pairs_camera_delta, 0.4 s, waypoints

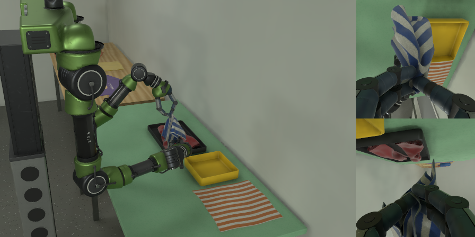R -5 119 1775, -18 -16 97, -98 10 -17, 0, tips 0 -6 146, 12 4 148, -12 4 147. L -37 -22 1738, 32 93 18, 91 -35 21, 0, tips 0 4 143, 12 -8 145, -12 -7 146. Base. Camera 1014, 3 -90 -43

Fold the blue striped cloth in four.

R: position x=+4 y=-3 z=-34 rotation rx=-5.5 ry=+1.6 rz=-2.8 thumb thumb_x=+0 thumb_y=+18 thumb_z=-10 index index_x=+0 index_y=-15 index_z=-8 middle middle_x=+0 middle_y=-15 middle_z=-7 | L: position x=-9 y=+6 z=+1 thumb thumb_x=+0 thumb_y=-9 thumb_z=-4 index index_x=+0 index_y=+8 index_z=-3 middle middle_x=+0 middle_y=+9 middle_z=-4 | base forward=+0 left=+0 turn_left=+0.0
